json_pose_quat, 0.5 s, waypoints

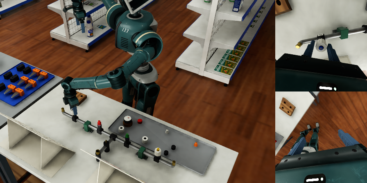R 300 -297 1226, 0 0 -100, 0 -100 0, 110. L 528 195 956, -1 -1 -100, -13 99 -1, 42. Base. Camera 721 1441 2127, -34 -68 -65, -90 44 1
{"right": {"position": [0.300, -0.297, 1.226], "rotation": [0.001, 1.000, 0.000, -0.002], "gripper": 0.110}, "left": {"position": [0.528, 0.195, 0.956], "rotation": [0.003, 0.065, -0.998, 0.003], "gripper": 0.042}, "base": [0.000, 0.000, 0.000]}

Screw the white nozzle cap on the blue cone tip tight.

{"right": {"position": [0.300, -0.296, 1.226], "rotation": [-0.001, 1.000, 0.000, 0.000]}, "left": {"position": [0.528, 0.194, 0.956], "rotation": [0.003, 0.519, -0.855, 0.000]}}
